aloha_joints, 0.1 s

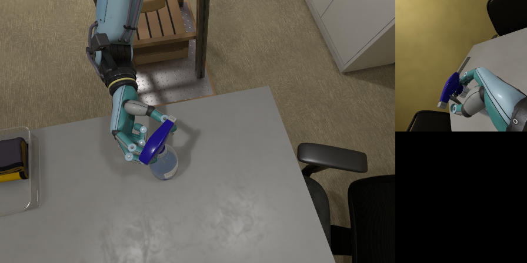R joints -24 29 -44 134 -25 -72 123, 851 -88 256, 71 70 0, 70 -71 -11, 49, tips 15 11 124, 24 70 126, 6 79 125, -10 43 56, -22 42 51. Torso joints 495. Camera 999 -78 719, -31 14 -94, 23 97 6
[-0.417, 0.509, -0.769, 2.336, -0.438, -1.261, 2.149, 0.51, 0.015, 0.011, 0.124, 0.024, 0.070, 0.126, 0.006, 0.079, 0.125, -0.010, 0.043, 0.056, -0.022, 0.042, 0.051, 0.495]

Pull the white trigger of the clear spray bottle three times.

[-0.423, 0.488, -0.775, 2.335, -0.446, -1.240, 2.148, 0.35, 0.016, 0.022, 0.124, 0.023, 0.065, 0.125, 0.006, 0.073, 0.124, -0.010, 0.042, 0.056, -0.021, 0.042, 0.051, 0.495]
